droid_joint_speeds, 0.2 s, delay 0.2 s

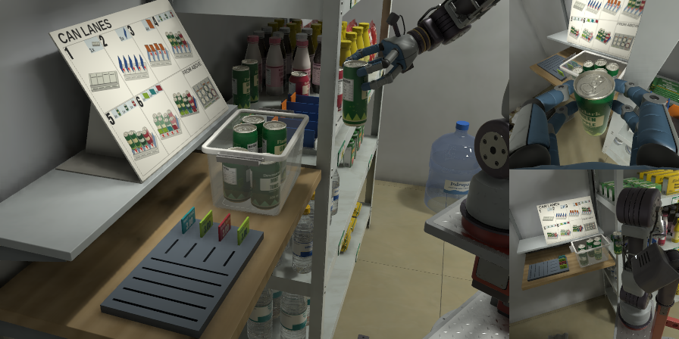R joints 111 -12 143 -107 -73 143, 417 -336 255, 84 -36 -40, -40 -92 -1, 49, tips 19 -32 146, 18 33 146, -18 33 146, -18 -32 146. Torso joints 351. Base. Camera 1387 407 600, -59 -68 -44, -75 66 -1

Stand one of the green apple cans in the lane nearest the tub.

[0.08, 0.72, -0.27, 0.27, 0.11, -0.50, 0.73, 0.000, 0.000, 0.000, 0.000, 0.000, 0.000, 0.000, 0.000, 0.000, 0.000, 0.000, 0.000, 0.000, 0.000, 0.000, 0.00]
